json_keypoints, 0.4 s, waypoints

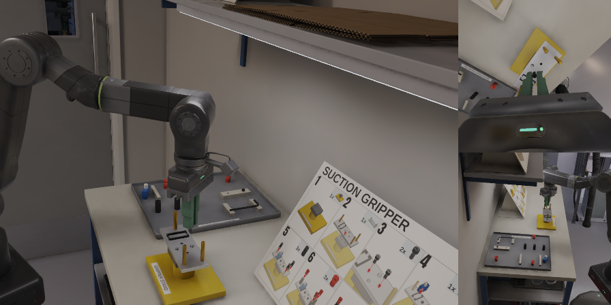R 337 -492 151, 1 0 -100, -94 -33 0, 9. Base. Camera -212 -1095 644, 68 63 -38, 69 -72 6
{"arm": {"points": [336.7, -492.0, 271.0, 350.9, -487.7, 151.1, 323.8, -497.1, 151.0]}, "base": [0.0, 0.0, 0.000]}

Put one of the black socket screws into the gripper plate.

{"arm": {"points": [321.8, -503.5, 251.4, 330.8, -499.8, 131.4, 312.1, -506.9, 131.4]}, "base": [-0.1, -0.2, 0.000]}
